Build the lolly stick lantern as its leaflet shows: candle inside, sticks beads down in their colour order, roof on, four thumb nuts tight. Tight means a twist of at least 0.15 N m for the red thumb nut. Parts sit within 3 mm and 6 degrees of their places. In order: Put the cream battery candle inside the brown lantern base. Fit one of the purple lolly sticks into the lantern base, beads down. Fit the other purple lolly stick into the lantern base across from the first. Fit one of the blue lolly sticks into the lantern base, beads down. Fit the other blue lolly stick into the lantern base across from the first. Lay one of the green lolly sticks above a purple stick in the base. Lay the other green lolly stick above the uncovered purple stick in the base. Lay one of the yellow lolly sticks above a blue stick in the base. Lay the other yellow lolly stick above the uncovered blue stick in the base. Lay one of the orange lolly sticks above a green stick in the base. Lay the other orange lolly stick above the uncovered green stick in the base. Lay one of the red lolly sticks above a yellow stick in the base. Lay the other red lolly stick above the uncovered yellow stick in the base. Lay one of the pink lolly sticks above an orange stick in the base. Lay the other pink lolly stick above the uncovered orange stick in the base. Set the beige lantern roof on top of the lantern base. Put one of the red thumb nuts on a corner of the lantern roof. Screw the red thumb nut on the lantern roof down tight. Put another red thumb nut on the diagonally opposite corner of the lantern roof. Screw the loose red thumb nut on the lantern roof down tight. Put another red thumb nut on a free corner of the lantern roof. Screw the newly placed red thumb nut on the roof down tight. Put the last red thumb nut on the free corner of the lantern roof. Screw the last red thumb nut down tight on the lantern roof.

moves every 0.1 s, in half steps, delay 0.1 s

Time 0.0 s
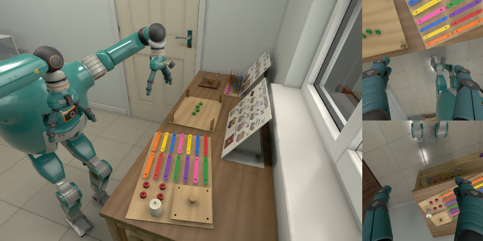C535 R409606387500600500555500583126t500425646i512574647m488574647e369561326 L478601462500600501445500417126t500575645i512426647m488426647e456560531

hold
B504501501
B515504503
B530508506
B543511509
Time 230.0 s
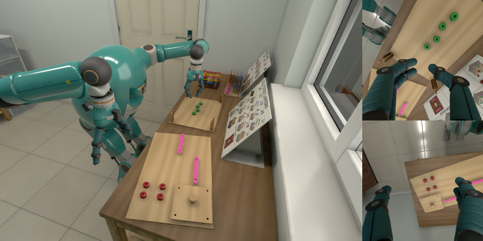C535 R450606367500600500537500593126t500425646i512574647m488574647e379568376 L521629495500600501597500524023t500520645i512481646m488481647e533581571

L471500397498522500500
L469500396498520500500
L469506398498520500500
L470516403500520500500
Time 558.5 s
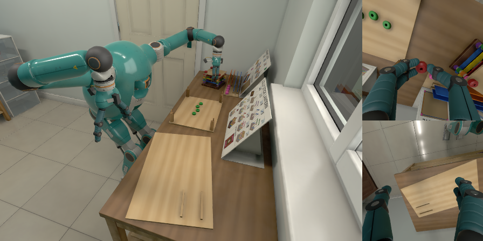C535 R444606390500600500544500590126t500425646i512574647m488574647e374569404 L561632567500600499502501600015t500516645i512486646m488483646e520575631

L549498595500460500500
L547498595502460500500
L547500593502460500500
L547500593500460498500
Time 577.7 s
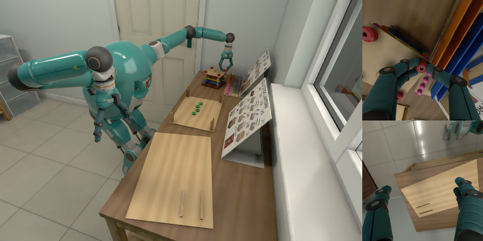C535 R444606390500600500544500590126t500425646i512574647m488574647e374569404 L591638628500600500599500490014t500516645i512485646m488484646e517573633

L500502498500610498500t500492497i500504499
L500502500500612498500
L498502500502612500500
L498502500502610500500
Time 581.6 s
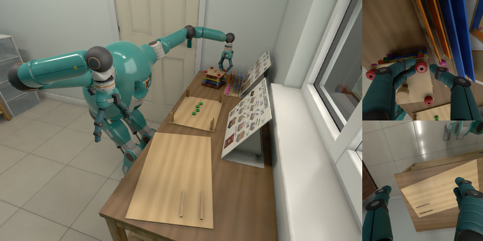C535 R444606390500600500544500590126t500425646i512574647m488574647e374569404 L591638628500600500578500437028t500523645i512478646m488478647e517572633

L500500502500390500500
L500500500500388500500
L500500502498388500500
L498500502498390502500e500494498
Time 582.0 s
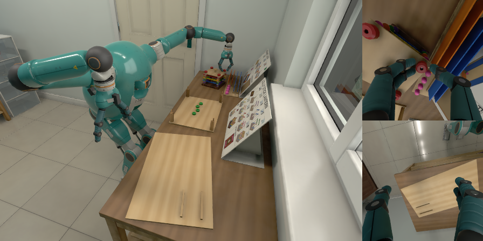C535 R444606390500600500544500590126t500425646i512574647m488574647e374569404 L591638628500600501599500517028t500523645i512478646m488478647e517573633

L498500502500390502500
L500498500500390500500
L498500500500388500500
L498500500498388500500
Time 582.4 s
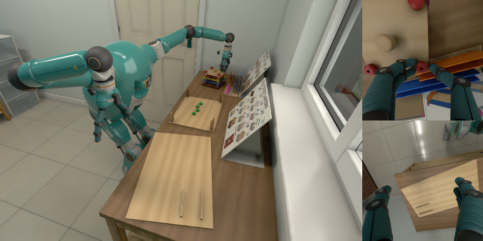C535 R444606390500600500544500590126t500425646i512574647m488574647e374569404 L591638628500600500562500578028t500523645i512478646m488478647e517572633

L498500500498390502500
L498500500500390502500
L498500498500390502500
L498500498500388500500t500496500i500503500m500505500e498494500
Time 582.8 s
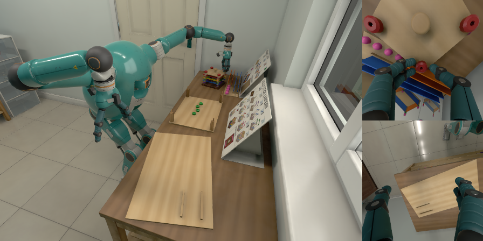C535 R444606390500600500544500590126t500425646i512574647m488574647e374569404 L591638628500600500473500596028t500523645i512478646m488478647e516572634

L498500500500390500500t500495500i500504500
L500498498498398500500m500505500
L500500500500436500500t500496500i500504500m500503500
L500502500500484500500t500497499i500501500m500503499
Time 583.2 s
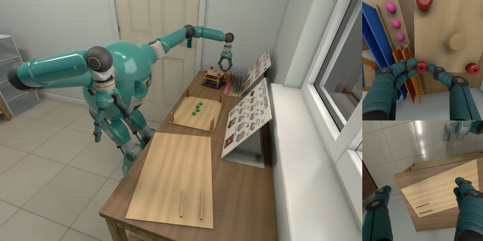C535 R444606390500600500544500590126t500425646i512574647m488574647e374569404 L590638628500600500411500546020t500519645i512481646m488482647e516572634

L500502500500542500500t500491497i500505498m500507497
L500502502500588500500t500490496i500506498m500509497
L502500502500608500500t500494498i500504499m500505498
L502500500500612500500t500494498i500505499m500506498
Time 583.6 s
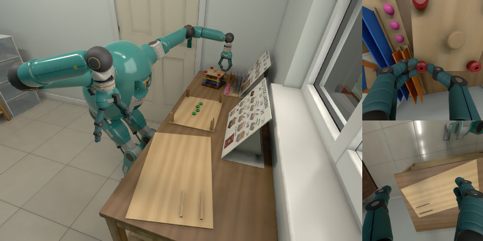C535 R444606390500600500544500590126t500425646i512574647m488574647e374569404 L590639628500600500425500566015t500516645i512483646m488484646e516572634

L500500500500612498500t500493497i500506498m500507498e500496498
L500500500500610498500t500492497
L500500500502612500500t500491497i500506498m500508498
L500500500502612500500
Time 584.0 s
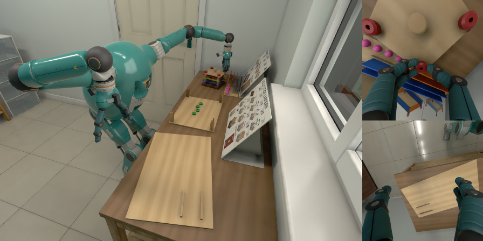C535 R444606390500600500544500590126t500425646i512574647m488574647e374569404 L591639628500600500488500599015t500516645i512484646m488484646e516572634

L500500500500610500500t500492497
L500500500500612500500i500505499m500507498
L500500500502612498500t500493497i500504499m500506498
L500500500502610498500m500505498
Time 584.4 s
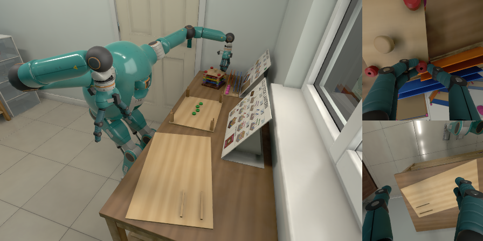C535 R444606390500600500544500590126t500425646i512574647m488574647e374569404 L591639628500600500574500567015t500516645i512484646m488485646e517573633

L500500500500610500500t500494498i500503499e500498498
L500500500500610500500
L500500500500610498500
L500500500502612498500
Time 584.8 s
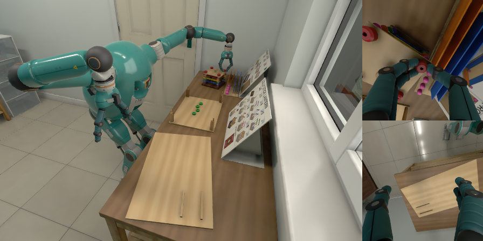C535 R444606390500600500544500590126t500425646i512574647m488574647e374569404 L591639628500600500599500490015t500517645i512484646m488485646e517573633

L500500500502612498500
L500502500500610500500
L500500500500610500500e500496498
L500500500500612498500
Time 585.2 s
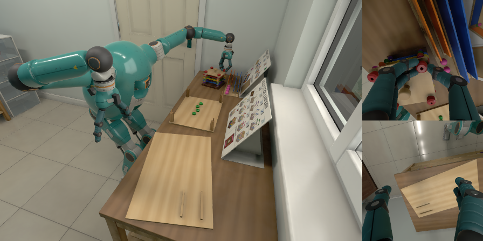C535 R444606390500600500544500590126t500425646i512574647m488574647e374569404 L591639628500600500559500419015t500517645i512484646m488485646e517573633

L500502500500612498500
L498500500500612500500
L498500500502610500500
L500502500500610498500
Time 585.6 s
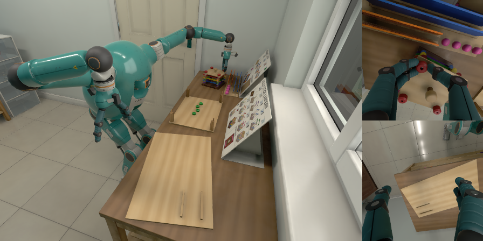C535 R444606390500600500544500590126t500425646i512574647m488574647e374569404 L591639627500600500478500402015t500517645i512484646m488485646e517573634

L500500500500610498500
L500500500500612500500
L500502500500612500500m500504499e501494496
L500500500500604500500t500495498i500502499m500503499
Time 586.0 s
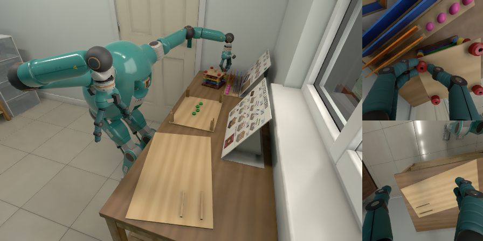C535 R444606390500600500544500590126t500425646i512574647m488574647e374569404 L591639628500600500419500442015t500517645i512484646m488485646e516574634

L500500500500564500500t500498500i500501500m500501500
L500500500500522500500t500501500i500499500m500499500
Lt500502500i500498500m500498500
Lt500504500i500497500m500497500
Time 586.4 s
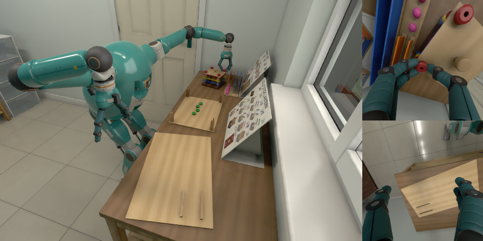C535 R444606390500600500544500590126t500425646i512574647m488574647e374569404 L591639628500600500400500499016t500517645i512483646m488484646e516573634

Lt500504500i500496500m500496500
hold
Li500499500m500497500
Lt500501500i500499500
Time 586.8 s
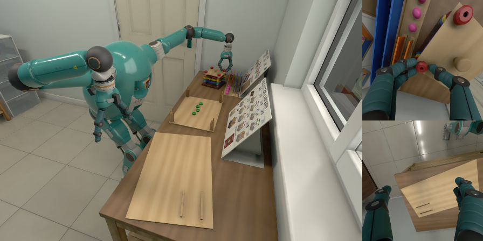C535 R444606390500600500544500590126t500425646i512574647m488574647e374569404 L590639628500600500400500499025t500522645i512479646m488480646e516573634

Lt500501500
Lm500499500
hold
Li500499500
L500500500500492500500
L500500500500454500500
L500500498500414500500
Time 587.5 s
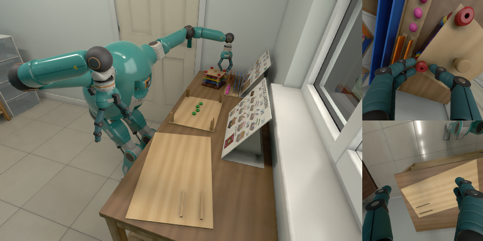C535 R444606390500600500544500590126t500425646i512574647m488574647e374569404 L591639628500600500400500492027t500523645i512478646m488478646e516573634

L500500498500396500500
L502500498500392502500
L502500500500390502500
L502500498500390500500
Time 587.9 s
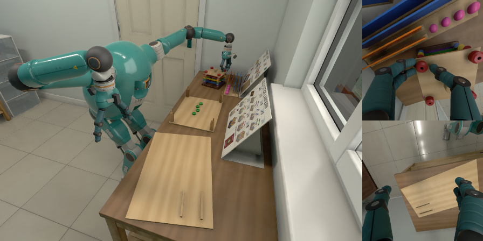C535 R444606390500600500544500590126t500425646i512574647m488574647e374569404 L591639627500600500428500431027t500523645i512478646m488478646e517573634

L502500500500390500500
L502500500500392500500e503496496
L502500500498392500500
L502500500498390500500
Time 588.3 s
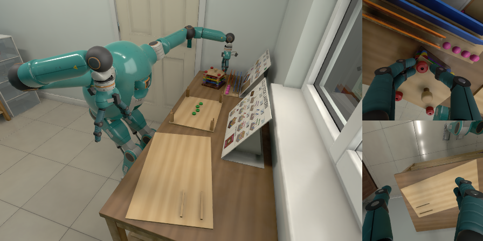C535 R444606390500600500544500590126t500425646i512574647m488574647e374569404 L591639627500600501502501400027t500523645i512478646m488478646e517573633

L501502504500390502500
L502500502500392502500
L500500502500392500500e500494498
L500500502500390500500
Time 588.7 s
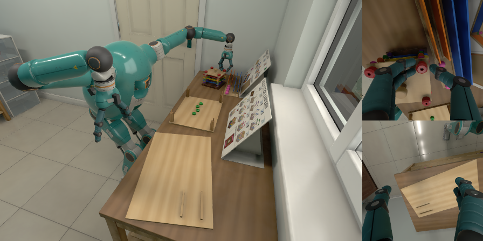C535 R444606390500600500544500590126t500425646i512574647m488574647e374569404 L592639628500600500575500434027t500523645i512478646m488478646e517573633

L500498502500390500500
L500500502500392500500
L500502502500392500500
L498500502498390502500
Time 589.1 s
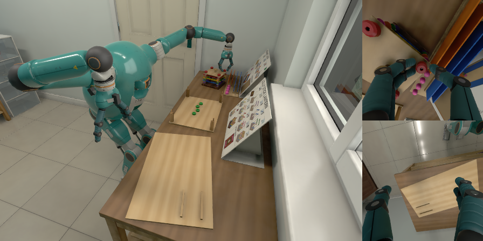C535 R444606390500600500544500590126t500425646i512574647m488574647e374569404 L591639628500600501598500521027t500523645i512478646m488478646e517573633

L498500502498390502500
L498500502500392500500
L498500500500392500500e498492500
L498500500500390502500
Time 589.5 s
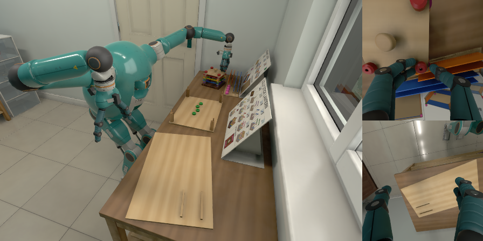C535 R444606390500600500544500590126t500425646i512574647m488574647e374569404 L591639629500600500550500586027t500523645i512478646m488478646e517573633

L498498498500390500500
L496502499500392500500
L498500500498392500500
L498500498498398500500t500496500i500503500m500504500
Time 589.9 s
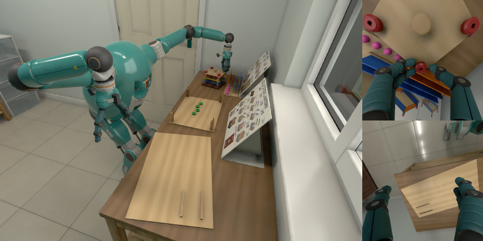C535 R444606390500600500544500590126t500425646i512574647m488574647e374569404 L590639628500600501480499598027t500523645i512478646m488478646e516572634

L498500498500436502500t500495500i500504500m500505500
L500500500t500495500
Lt500495500i500504500m500499500
L500500502500500500500t500496500i500504500m500499500
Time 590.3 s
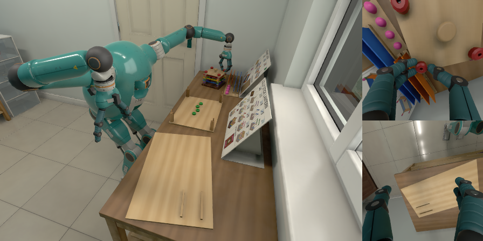C535 R444606390500600500544500590126t500425646i512574647m488574647e374569404 L590639628500600500437500577019t500518645i512481646m488481647e516572634

hold
Lt500499500i500499500m500501500
Lt500492497i500506498m500508498
Lt500484492i500512495m500514495
Lt500482492i500514495m500515495
Lt500488495i500510497m500510497
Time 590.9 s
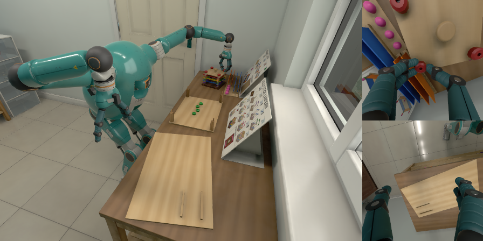C535 R444606390500600500544500590126t500425646i512574647m488574647e374569404 L590639628500600500437499577014t500514645i512484646m488482646e516572634

Li500509497
L500500498
Lm500509497
L500502500500506500500
L500502500500540500500t500489495i500508497
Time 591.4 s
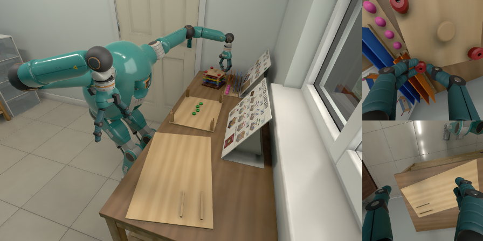C535 R444606390500600500544500590126t500425646i512574647m488574647e374569404 L590639628500600500436500577014t500514645i512484646m488482646e516572634

L502504500500574500500t500488495i500509497
L502504500500588500500t500487494i500510496m500511496
L500504500500592498500t500485493i500511496m500512496e500496500
L500504500500592500500t500484492i500512495m500512495
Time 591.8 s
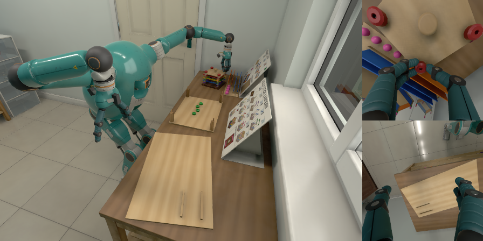C535 R444606390500600500544500590126t500425646i512574647m488574647e374569404 L591639628500600500478500597014t500514645i512485646m488483646e516573634

L500502500502592500500t500483492m500513495
L500504500502592500500
L500504500500594500500t500482491i500513495m500513495
L500502500500592500500m500514495
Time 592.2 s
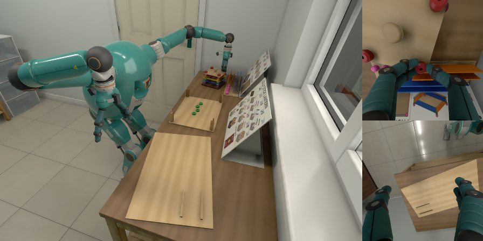C535 R444606390500600500544500590126t500425646i512574647m488574647e374569404 L591639629500600500545500589013t500514645i512485645m488483646e517572633

L500502500502592500500
L500502500502592500500t500481491
L498502500502592500500
L498502500500592500500
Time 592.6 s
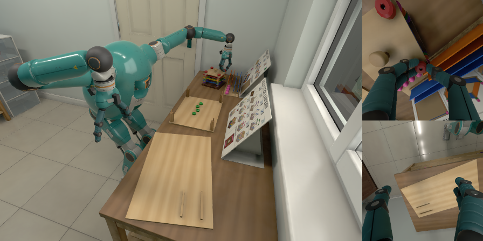C535 R444606390500600500544500590126t500425646i512574647m488574647e374569404 L592639628500600500588500547013t500514645i512485645m488483646e517573633

L498502500500594500500e500496498
L498502500502592500500
L498502500502586500500
L498502502500554500500
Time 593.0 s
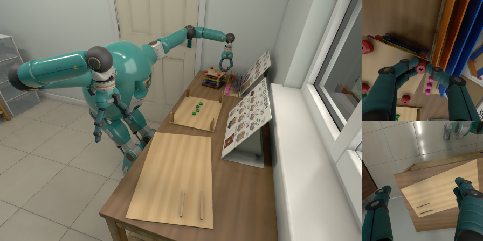C535 R444606390500600500544500590126t500425646i512574647m488574647e374569404 L592639628500600500598500479013t500514645i512485645m488483646e518573632

hold
L497502504500502500500
hold
hold
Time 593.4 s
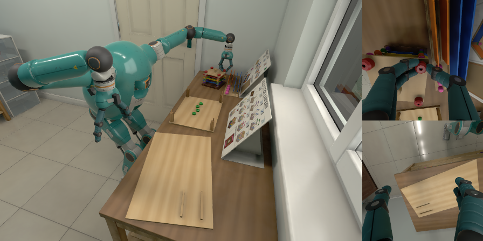C535 R444606390500600500544500590126t500425646i512574647m488574647e374569404 L592639627500600500586500449013t500514645i512485645m488483646e518573633

hold
hold
hold
hold
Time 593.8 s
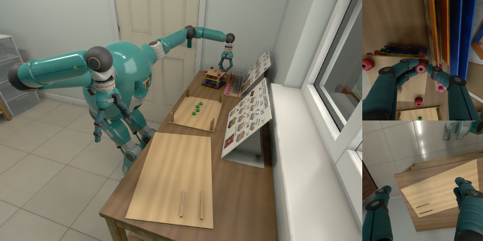C535 R444606390500600500544500590126t500425646i512574647m488574647e374569404 L592639628500600500586500448013t500514645i512485645m488483646e518573633

L498504502500524500500
L498506502500546500500
L498506502502554500500
L496506501502556500500
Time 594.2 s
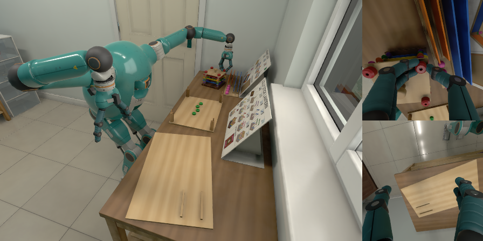C535 R444606390500600500544500590126t500425646i512574647m488574647e374569404 L592639627500600500572500431013t500514645i512485645m488483646e518573633

L496506501500556500500
L498506502500556500500
L498506502500556500500
L498506502500552500500
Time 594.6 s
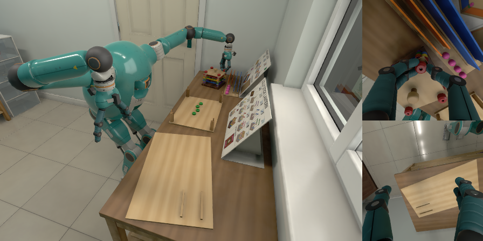C535 R444606390500600500544500590126t500425646i512574647m488574647e374569404 L591639627500600500537500407013t500514645i512485645m488483646e517573633

L498504502500532500500i500512496
L497504504502512500500t500485493
Lt500488495i500508497m500508497
Lt500488495m500508498
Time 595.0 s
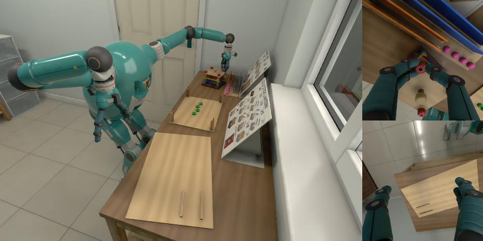C535 R444606390500600500544500590126t500425646i512574647m488574647e374569404 L591639627500600500517500401006t500510643i512488645m488487645e517573633

Lt500491497i500506498m500505499
L500504502500502500500t500490496i500507498m500506498
L500504502500522500500
L497506504500544500500t500490496
L497506504500554500500e498494500
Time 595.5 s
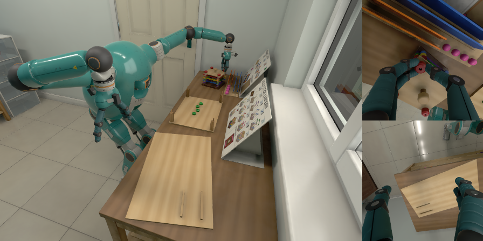C535 R444606390500600500544500590126t500425646i512574647m488574647e374569404 L591639627500600500505500400010t500512644i512485646m488485646e517573634

L497506504502556500500
L498506502502556500500
L497508504500558500500
L497508504500558500500
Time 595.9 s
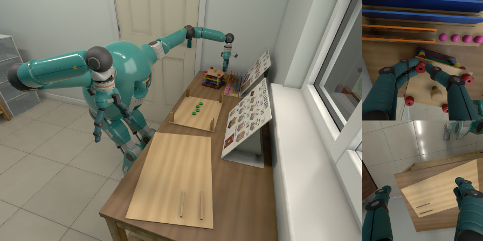C535 R444606390500600500544500590126t500425646i512574647m488574647e374569404 L591639627500600500464500407012t500513645i512484646m488484646e516573634

L497508504502552500500
L497508504502532500500t500487494i500511496m500509497
hold
Lt500493497i500507497m500504499
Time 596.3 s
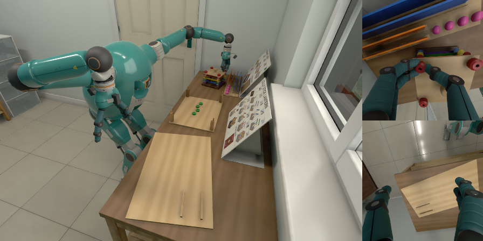C535 R444606390500600500544500590126t500425646i512574647m488574647e374569404 L590639627500600500438500422007t500510644i512486645m488487645e516573634

Li500507498
L500506502500504502500t500491497i500509497m500506499
L500506502500524500500t500490496i500511497
L499508504500546500500i500511497m500507498
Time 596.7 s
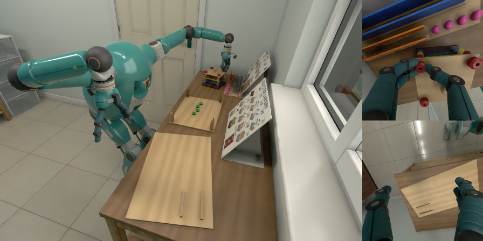C535 R444606390500600500544500590126t500425646i512574647m488574647e374569404 L590639627500600500437500423009t500512644i512485646m488486645e516573634

L499508504502556500500i500510497m500506498
L499508504502558500500
L500508502500558500500t500489495m500505498
L500510502500558500500
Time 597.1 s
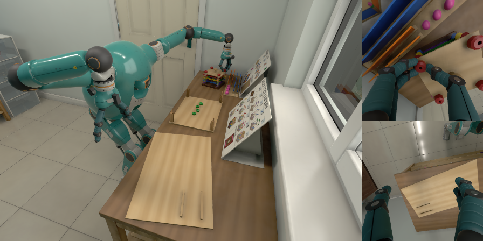C535 R444606390500600500544500590126t500425646i512574647m488574647e374569404 L590639628501600500410501456013t500514645i512483647m488485646e516573635

L500510502502558500500t500487495i500512496m500506498
L502510500502554502500t500486494i500514495m500506498
L500508498500534502500t500485494i500516495
L501508496500514502500t500486494m500503499
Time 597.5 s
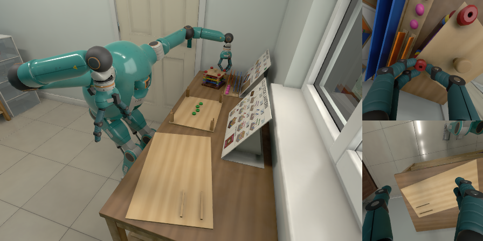C535 R444606390500600500544500590126t500425646i512574647m488574647e374569404 L590639629500600500400500493011t500513645i512480646m488489645e515574635

Lm500502499
hold
Lt500490496i500513497m500501500
L500504498t500496499i500505499
L500500502t500501500i500499500m500499500
Lt500502500i500498500m500498500
